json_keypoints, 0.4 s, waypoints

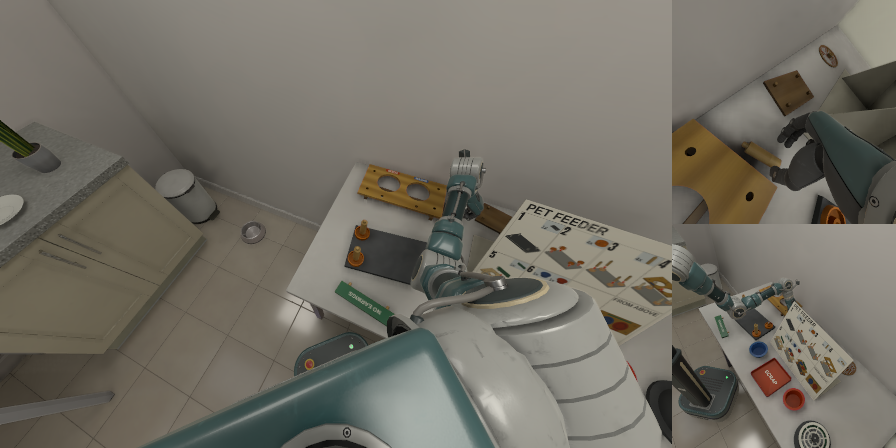R 383 -585 47, 11 16 -98, -54 -82 -19, 37, tips 15 21 125, 24 73 125, 7 73 126, -10 40 66, -22 39 59. Base. Camera 115 -29 725, 47 -17 -86, -35 -94 0
{"arm": {"points": [370.3, -604.2, 164.6, 398.6, -562.1, 52.2, 367.8, -608.6, 41.4], "thumb": [14.8, 20.8, 124.5], "index": [23.9, 72.8, 125.3], "middle": [6.7, 72.5, 125.7], "ring": [-9.9, 40.0, 66.0], "little": [-21.7, 39.0, 59.4]}, "base": [0.0, 0.0, 0.000]}

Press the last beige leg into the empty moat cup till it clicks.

{"arm": {"points": [372.7, -604.8, 137.5, 399.9, -562.2, 25.0, 369.1, -608.7, 14.3], "thumb": [14.5, 20.9, 124.6], "index": [23.4, 72.9, 125.2], "middle": [6.8, 72.4, 125.7], "ring": [-9.9, 40.1, 65.2], "little": [-21.4, 39.0, 59.5]}, "base": [-0.1, -0.1, 0.000]}
